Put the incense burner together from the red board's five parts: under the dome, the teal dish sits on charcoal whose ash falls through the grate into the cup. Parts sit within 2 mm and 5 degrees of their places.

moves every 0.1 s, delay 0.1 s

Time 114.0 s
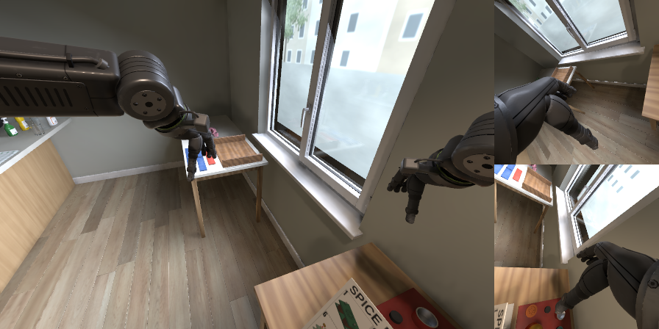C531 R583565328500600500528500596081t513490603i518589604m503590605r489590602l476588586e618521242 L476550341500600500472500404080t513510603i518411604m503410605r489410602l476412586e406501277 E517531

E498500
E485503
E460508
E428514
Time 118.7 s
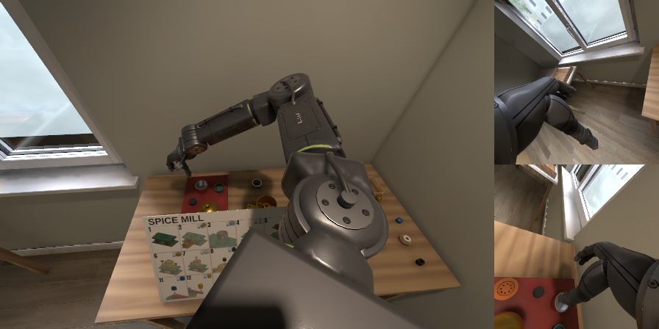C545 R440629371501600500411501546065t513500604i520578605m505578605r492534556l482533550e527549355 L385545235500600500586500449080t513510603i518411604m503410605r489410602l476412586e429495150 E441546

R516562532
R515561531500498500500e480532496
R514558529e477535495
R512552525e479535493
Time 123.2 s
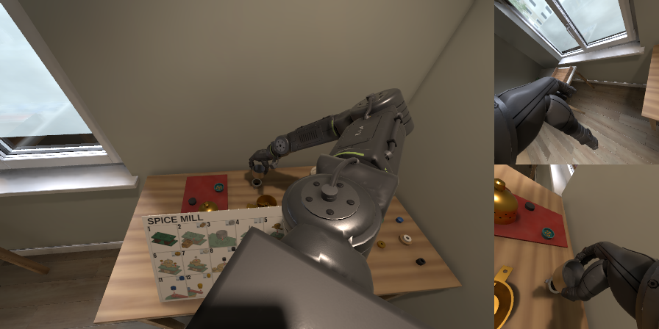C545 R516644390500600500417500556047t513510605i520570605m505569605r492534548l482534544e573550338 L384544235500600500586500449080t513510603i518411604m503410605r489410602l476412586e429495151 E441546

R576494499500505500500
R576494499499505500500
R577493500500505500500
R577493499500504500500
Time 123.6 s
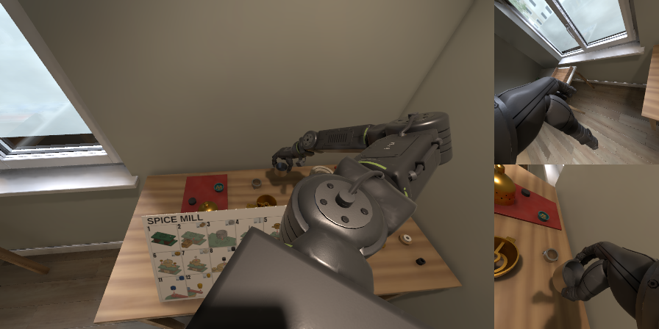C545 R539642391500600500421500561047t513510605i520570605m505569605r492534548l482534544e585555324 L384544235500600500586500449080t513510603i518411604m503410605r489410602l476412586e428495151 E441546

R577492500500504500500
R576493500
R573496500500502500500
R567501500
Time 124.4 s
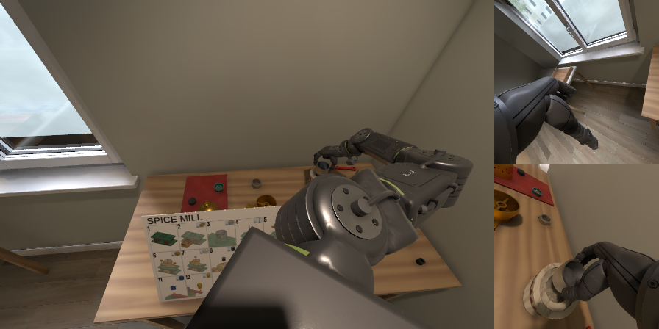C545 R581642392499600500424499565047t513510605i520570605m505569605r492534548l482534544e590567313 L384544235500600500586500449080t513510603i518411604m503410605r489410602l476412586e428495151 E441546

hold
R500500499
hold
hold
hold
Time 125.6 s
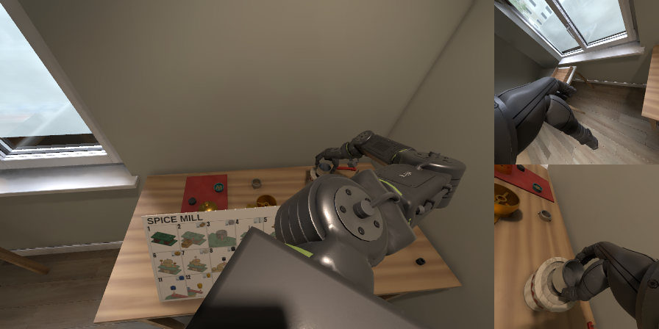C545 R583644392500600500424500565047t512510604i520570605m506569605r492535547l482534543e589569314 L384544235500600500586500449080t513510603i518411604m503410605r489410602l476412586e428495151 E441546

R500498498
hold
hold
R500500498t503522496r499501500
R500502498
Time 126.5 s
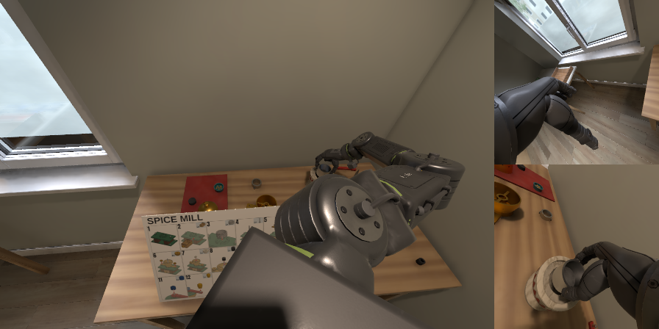C545 R583645392500600500424500565047t513510604i520570605m506569605r491536547l482535543e589569313 L384544235500600500586500449080t513510603i518411604m503410605r489410602l476412586e428495151 E441546

R500507498
R500507499
R500507499
R500507499
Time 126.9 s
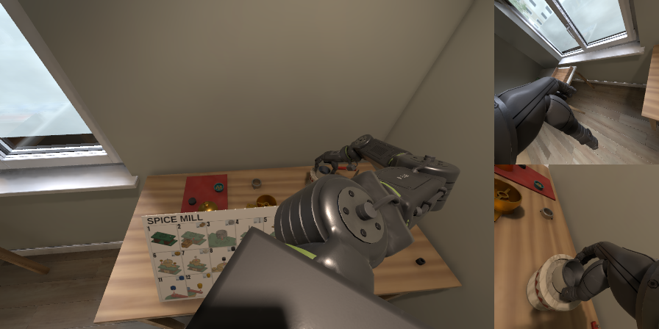C545 R583648392500600500424500566047t513510604i520570605m506569605r491536547l482535543e588571314 L384544235500600500586500449080t513510603i518411604m503410605r489410602l476412586e428495151 E441546

R500506499
R500507498
R500498498
R500497497t506521497m499487497
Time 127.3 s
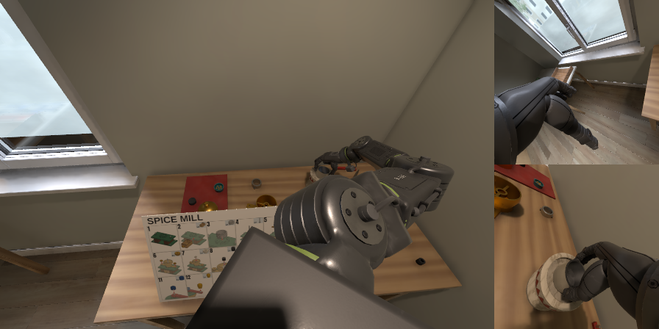C545 R583649392500600500425500566047t510511604i520570605m506570605r491536547l482535543e587573314 L384544235500600500586500449080t513510603i518411604m503410605r489410602l476412586e428495151 E441546

hold
hold
hold
hold
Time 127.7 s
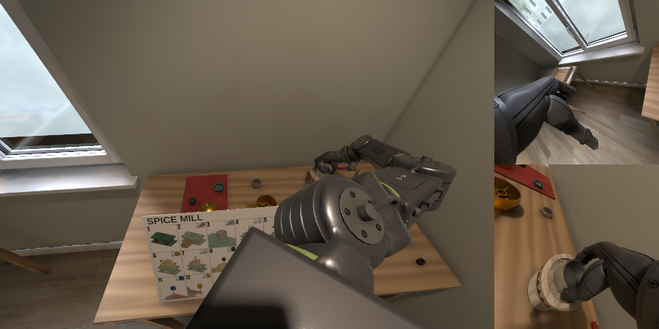C545 R583648392500600500424500565047t512510604i520570605m504570605r491536547l482535543e588572314 L384544235500600500586500449080t513510603i518411604m503410605r489410602l476412586e428495151 E441546

hold
hold
hold
hold
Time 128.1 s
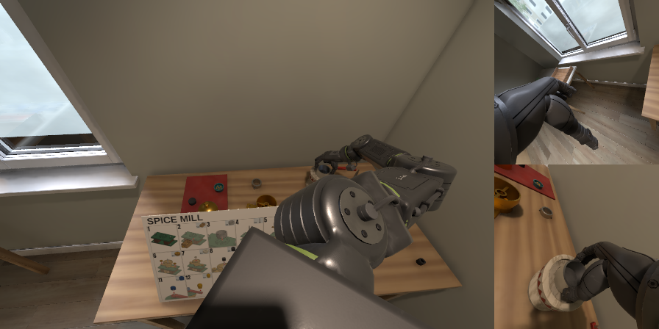C545 R583648392500600500424500566047t511511604i520570605m504570605r491536547l482535543e588572314 L384544235500600500586500449080t513510603i518411604m503410605r489410602l476412586e428495150 E441546

R500498495
R500495495
R500493495
R500492495
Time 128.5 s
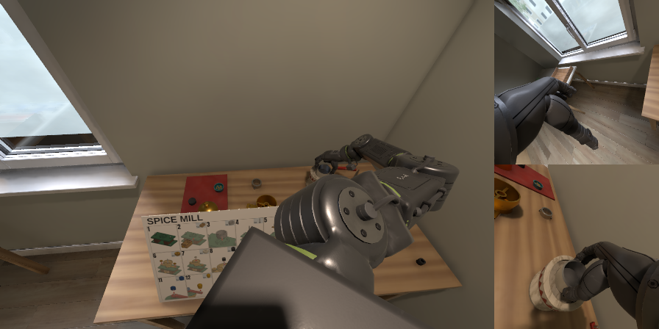C545 R583647392500600500424500566047t512511605i520570605m504570605r491536547l482535543e588571313 L384544235500600500586500449080t513510603i518411604m503410605r489410602l476412586e428495150 E441546

hold
hold
hold
Rt499522496i498488499m501490498
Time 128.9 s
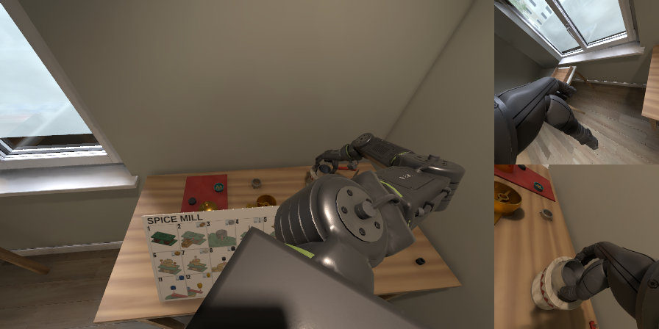C545 R583645392500600500424500565047t516510605i520570605m504569605r491536547l482535543e589570313 L384544235500600500586500449080t513510603i518411604m503410605r489410602l476412586e428495151 E441546

hold
hold
hold
hold
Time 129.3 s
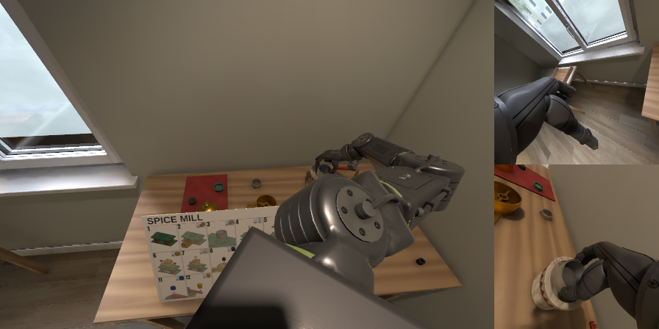C545 R583646391500600500424500565047t515510605i520570606m504569605r491536547l482535543e589570313 L384544235500600500586500449080t513510603i518411604m503410605r489410602l476412586e428495151 E441546

hold
hold
R501497502t499522496m502489498
R502494505
R502493507
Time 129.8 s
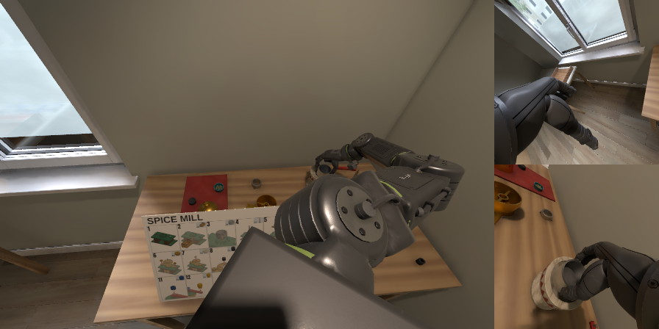C545 R583645392500600500424500565047t514510605i520570606m505569605r491536547l482535543e589570313 L384544235500600500586500449080t513510603i518411604m503410605r489410602l476412586e428495151 E441546

R501493507
hold
R500496502
hold
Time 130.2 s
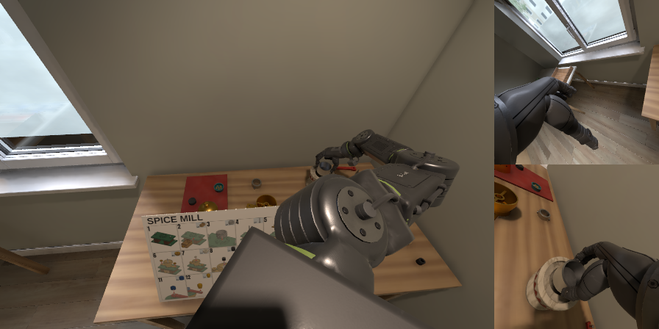C545 R583644394500600500424500565047t513510605i520570606m506569605r491536547l482535543e588570315 L384544235500600500586500449080t513510603i518411604m503410605r489410602l476412586e428495151 E441546

hold
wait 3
R500499499
hold
hold
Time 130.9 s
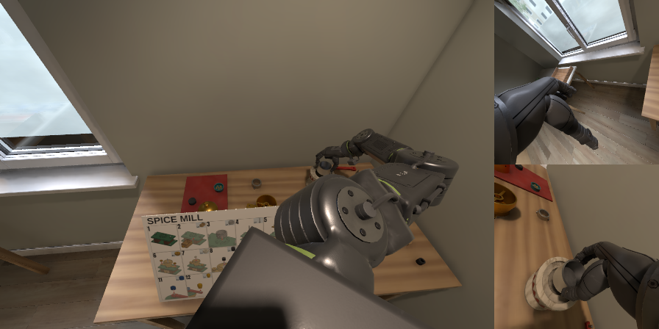C545 R583643394500600500424500565047t513510605i520570606m506569605r491536547l482535543e588569315 L384544235500600500586500449080t513510603i518411604m503410605r489410602l476412586e428495151 E441546

hold
R500501498
R500504498
R500506498
R500507498
R500506499
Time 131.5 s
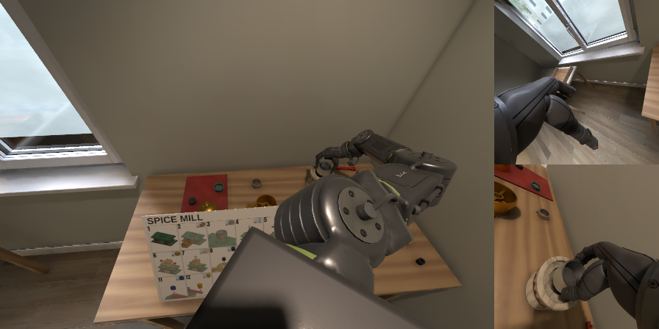C545 R583645394500600500424500565047t513510605i520570606m506569605r491536547l482535543e587570316 L384544235500600500586500449080t513510603i518411604m503410605r489410602l476412586e428495151 E441546

R500506499
R500506499
R500507498
R499507499
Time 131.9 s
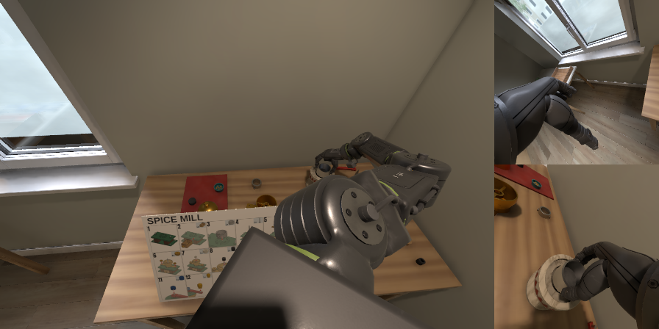C545 R584647394500600500424500565047t513510605i520570606m506569605r491536547l482535543e586572316 L384544235500600500586500449080t513510603i518411604m503410605r489410602l476412586e428495151 E441546

R500507499
R500507499
R501507498
R500507499e495510500
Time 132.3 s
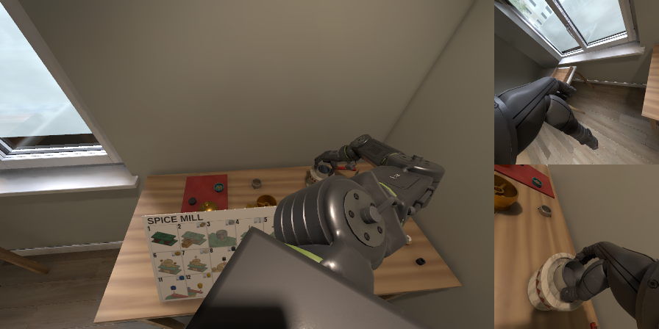C545 R583649394500600500424500565047t513510605i520570606m506569605r491536547l482535543e586574317 L384544235500600500586500449080t513510603i518411604m503410605r489410602l476412586e428495151 E441546

R500505499e496509500
Re497506500
hold
hold
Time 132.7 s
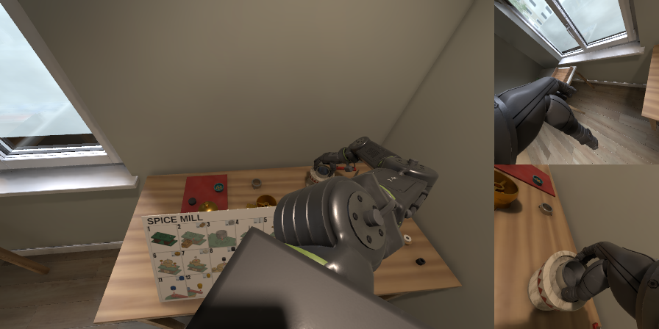C545 R583652394500600500424500565047t513510605i520570606m506569605r491536547l482535543e584577317 L384544235500600500586500449080t513510603i518411604m503410605r489410602l476412586e428495151 E441546

hold
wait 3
R501500499
hold
hold
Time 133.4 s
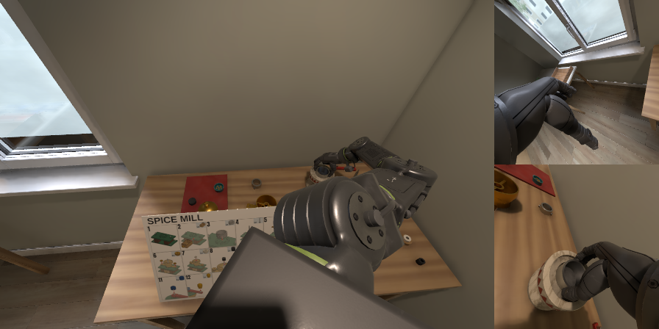C545 R583652394500600500424500565047t513510605i520570606m506569605r491536547l482535543e584577317 L384544235500600500586500449080t513510603i518411604m503410605r489410602l476412586e428495151 E441546

hold
Rt501520497i498489499m500490498
R500499499t500509499i499495499m500495499
R500498499t500499500i500501500m500501500e500503498
R500497499t500499500e500504497
R500494498t500499500i500502500m500502500
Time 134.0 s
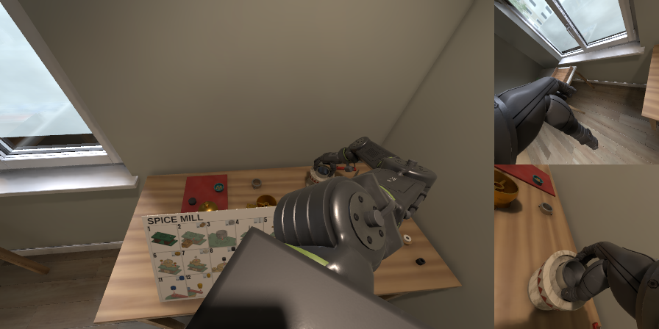C545 R584652394500600500424500565050t513508605i520571605m505571605r491536547l482535543e584577317 L384544235500600500586500449080t513510603i518411604m503410605r489410602l476412586e428495151 E441546

R499490498500499500500t500499500i500501500
R495483497500496500500t500497500i500503500m500503500
R488478495500492500500t500492500i500507500m500507500r500500502l500500502
R471478490500489500500i500506500m500506500r500499503l500499502
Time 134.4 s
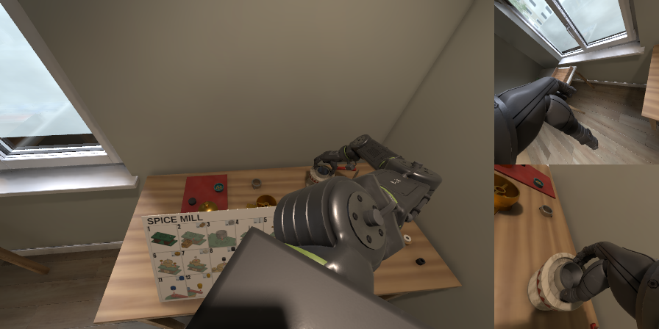C545 R583649394500600500423500564055t513506605i520574605m505573605r491536547l482535543e585577316 L384544235500600500586500449080t513510603i518411604m503410605r489410602l476412586e428495151 E441546

R454483484500486500500t500496500i500503500r500498506l501498505
R440489479500484501500l500499503
R432493477500482501500r500500503
R429496476500481501500r500500502l500500501
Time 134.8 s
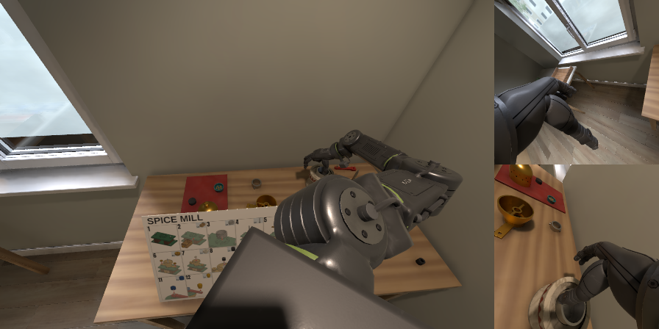C545 R569644390501600500414501552066t513500605i520579605m506578605r491534553l482533547e589573312 L384544235500600500586500449080t513510603i518411604m503410605r489410602l476412586e428495151 E441546

R427498476500480501500l501500501
R427499475500479501500r500500502l501500501e498492509
R427499475500477501500l500500501
R427498475500476501500l500500501
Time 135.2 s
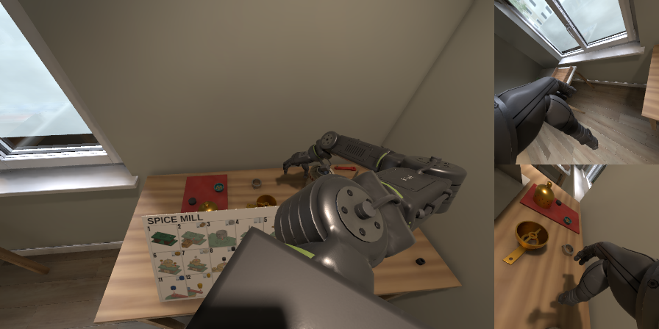C545 R547643383501600500405500532065t513500605i520579605m506578605r491534555l482533548e590570312 L384544235500600500586500449080t513510603i518411604m503410605r489410602l476412586e428495151 E441546

R427498475500475501500l500500501
R427499475499475501500
R427499476499475501500
R428499476500474500500l501500501
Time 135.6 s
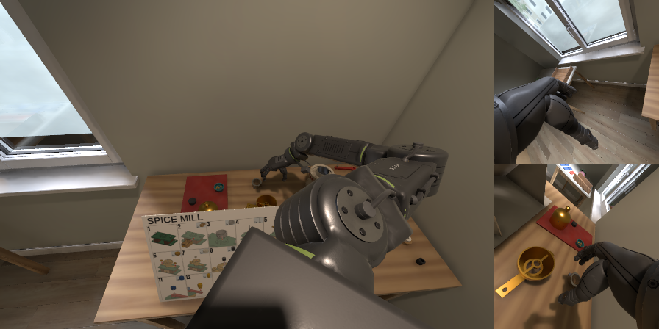C545 R524643375500600500400500506065t513500605i520579605m506578605r491534555l482533549e586568319 L384544235500600500586500449080t513510603i518411604m503410605r489410602l476412586e428495151 E441546

R428497477500474501500e463480548
R428497477500473501500e451465556
R428498476500474500500
R429499476500474500500
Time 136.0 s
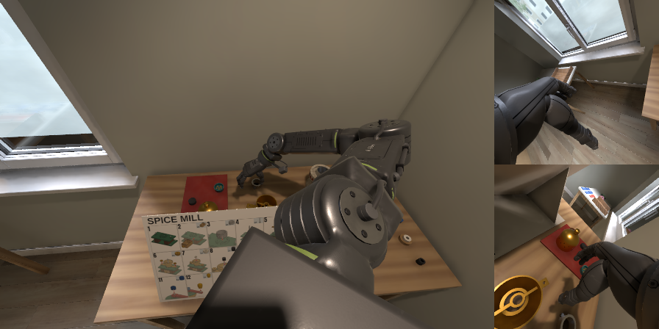C545 R502642368500600500402500478065t513501605i520579605m506578605r491534556l482533550e576563333 L384544235500600500586500449080t513510603i518411604m503410605r489410602l476412586e428495151 E441546

R428500475500474500500e424470547 Le500500501
R427500475500474500500e424484535
R427500473500475501500e429498526
R426500472500475501500e431508519
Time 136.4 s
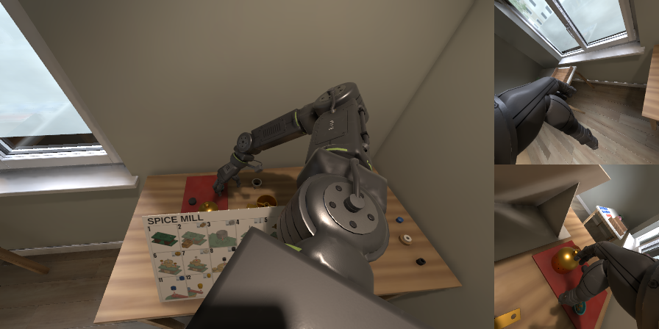C545 R480642361501600501412501452065t513501605i520579605m506578605r491534556l482533550e554551349 L384544235500600500586500449080t513510603i518411604m503410605r489410602l476412586e429495151 E441546

R427500473500476501500e432516513
R428503474500477501500e434522507
R430508475499478501500
R437522477499480501500
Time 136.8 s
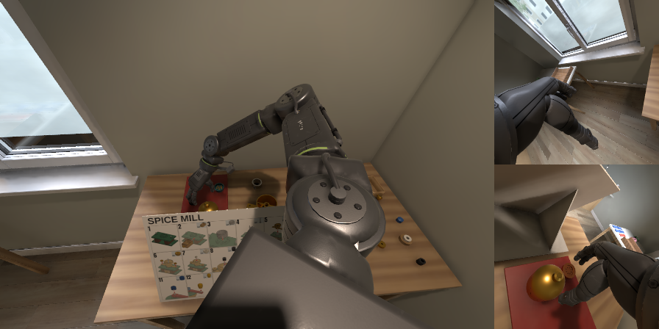C545 R457643353500600501428501431065t513501605i520579605m506578605r491534556l482533550e532555354 L385544235500600500586500449080t513510603i518411604m503410605r489410602l476412586e429495151 E441546

R446536481500481501500
R463548486500482501500
R478554491501483501500
R491548495501485501500
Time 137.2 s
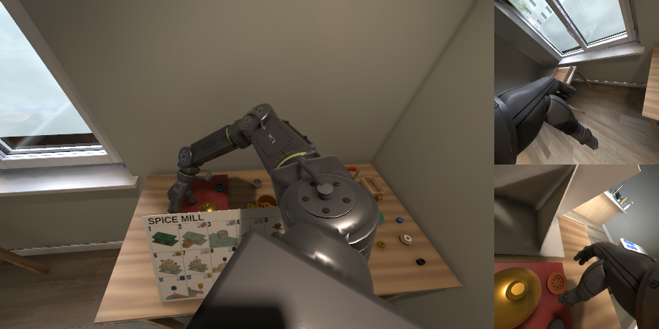C545 R441654348500600499444500417065t513500605i520579605m506578605r491534556l482533550e511566352 L385544235500600500586500449080t513510603i518411604m503410605r489410602l476412586e430495150 E441546

R498537497501487500500
R501522498501491500500
hold
hold
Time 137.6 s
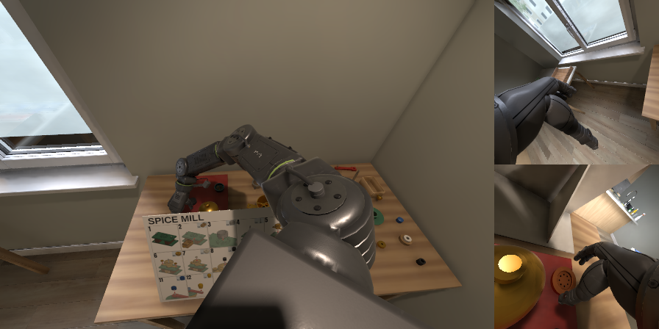C545 R440666347500600500456500410065t513500605i520579605m506578605r491534556l482533550e501577345 L385544235500600500586500449080t513510603i518411604m503410605r489410602l476412586e430495150 E441546

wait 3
R501499500
R501500500
R502506501
R502512502t500502500i499498500m500497500
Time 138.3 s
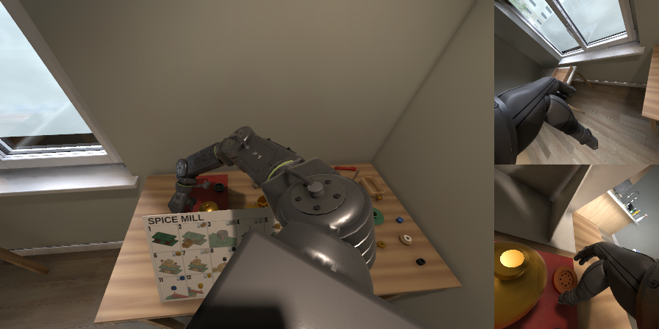C545 R440666347500600500456500410065t513500605i520579605m506578605r491534556l482533550e500577345 L385544235500600500586500449080t513510603i518411604m503410605r489410602l476412586e429495150 E441546

R502516502t500504500i499496500m500495500
R501517501i500496500
R501512500t500501500i500499500m500499500
Rt500508500i500496500m500496500r500500499l500500499
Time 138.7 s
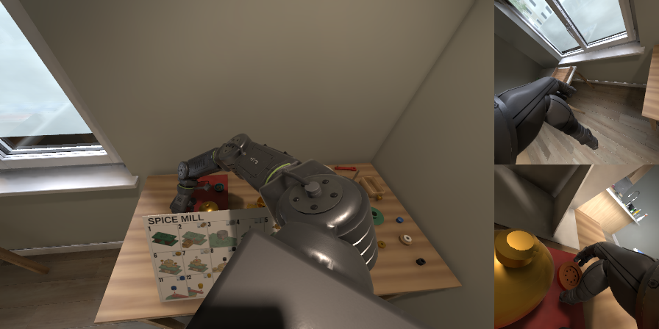C545 R440671348500600500456500410058t513504605i520575605m505574605r491534556l482533550e498581342 L385544235500600500586500449080t513510603i518411604m503410605r489410602l476412586e429495150 E441546

Rt500516499i499492500m500492499r500500497l500500498
Rt500517499i499492500m500491499
Rt501516498i500492500m500491499l501500498
R501498499t501517498r500500498l501500498
R501491499500503500500t501520497i499488499m500487498r500500498
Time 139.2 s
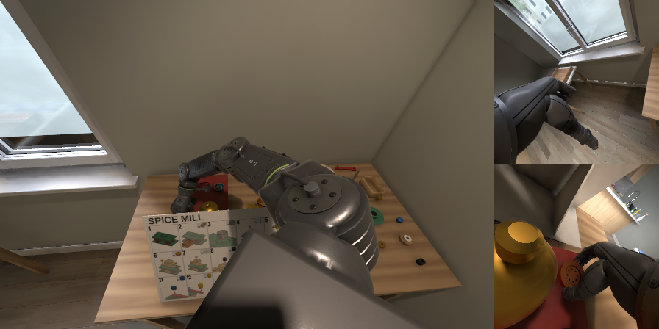C545 R440672348500600500456500410048t513510605i520571606m505571605r491534553l482533548e497583341 L385544235500600500586500449080t513510603i518411604m503410605r489410602l476412586e429495150 E441546

R501481499500506500500t501521496r500500498l500500498
R501464499500509500500r500500498l500500498
R502449499500511501500r500500498
R506437500500513501500
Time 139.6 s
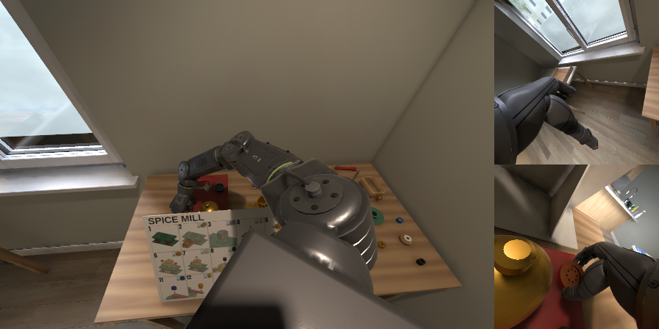C545 R440668348500600501452501412047t513510605i520570606m505570605r492534551l482533545e501579344 L385544235500600500586500449080t513510603i518411604m503410605r489410602l476412586e430495150 E441546

R513431502499515500500r500501498l500501498
R526435506499517500500
R541445511499518500500
R555461515499520500500
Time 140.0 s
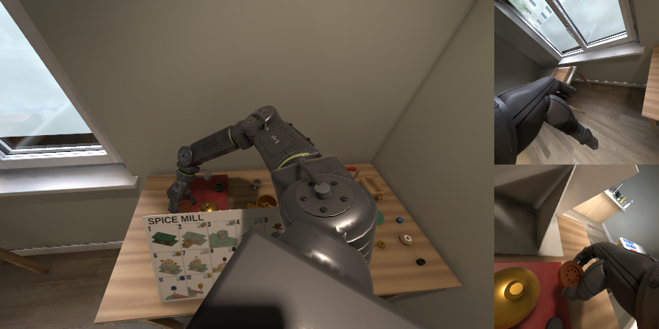C545 R443648349500600501439501421047t513510605i520570606m505570605r492535548l482534543e515565352 L385544235500600500586500449080t513510603i518411604m503410605r489410602l476412586e429495150 E441546

R564476518499521500500r500501499l500501499
R570488520499522500500
R572495520499523500500
R572497521500524500500
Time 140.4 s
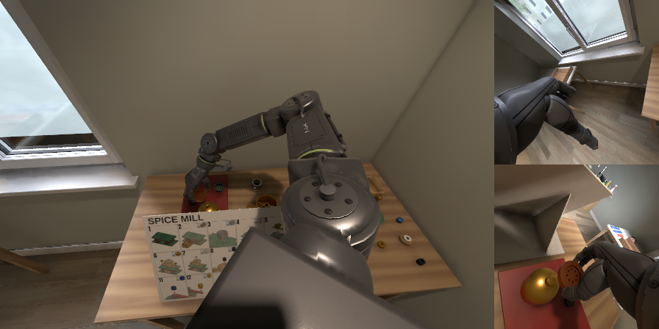C545 R461639355500600500423500436047t513510605i520570606m505570605r492535547l482535542e538557353 L385544235500600500586500449080t513510603i518411604m503410605r489410602l476412586e429495150 E441546

R572498521500524500500
R572498521500525500500
R572498521500525500500e551486473
R572499521500526500500e549488471 Le500501501
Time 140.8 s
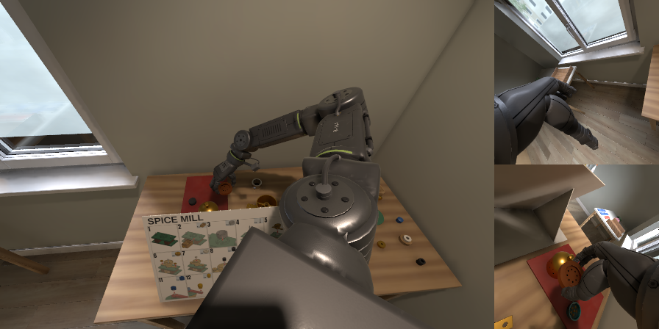C545 R483638362499600500409499458047t513510605i520570606m505570605r492536547l482535542e558553347 L384544235500600500586500449080t513510603i518411604m503410605r489410602l476412586e429495150 E441546

R572499520500526499500
R572499520500526500500
R572499520500526500500
R572498521500526500500
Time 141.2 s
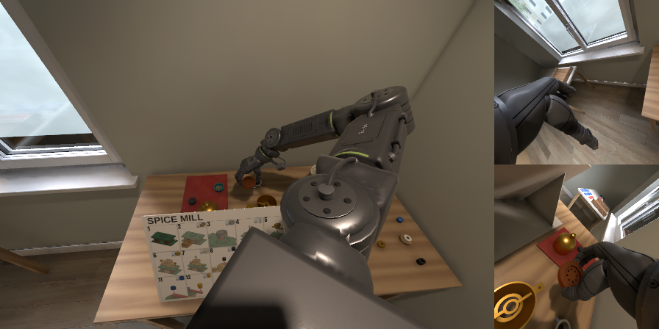C545 R505638369499600500401500485047t513510605i520570606m505570605r492536547l482535542e572548338 L384544235500600500586500449080t513510603i518411604m503410605r489410602l476412586e429495151 E441546

R572498521500525499500
R573498521500525499500
R573499520500524500500
R573498520500523500500e522509471 Le499500500
